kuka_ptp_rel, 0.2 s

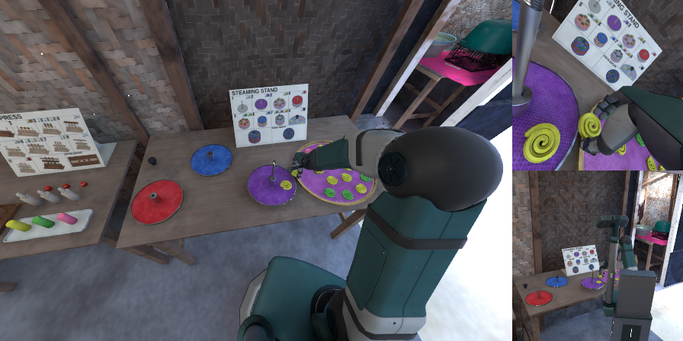R joints -25 22 122 0 -1, 521 227 79, 0 -1 -100, 91 42 0, 49, tips 15 14 124, 21 78 126, 4 77 126. Torso joints 565. Base. Head 24 53. Camera 8 203 709, 55 25 -80, 41 -91 0

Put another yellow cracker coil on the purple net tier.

PTP_REL {A1 -4.19, A2 1.82, A3 -2.14, A4 0.39, A5 0.11}
GRIP(34.0)
